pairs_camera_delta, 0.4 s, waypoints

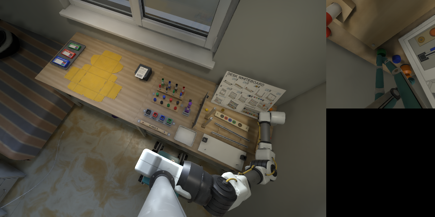R 851 106 1162, 45 16 88, 8 -99 14, 48, tips 0 79 173, -2 8 213, 0 -3 213. Base. Camera 1155, -1 -36 -93

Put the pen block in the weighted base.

position x=-1 y=-3 z=-9 rotation rx=-0.1 ry=-0.3 rz=+0.1 grip=-2 thumb thumb_x=+0 thumb_y=+0 thumb_z=+0 index index_x=-2 index_y=-2 index_z=-1 middle middle_x=+1 middle_y=+3 middle_z=+0 | base forward=+0 left=+0 turn_left=+0.0
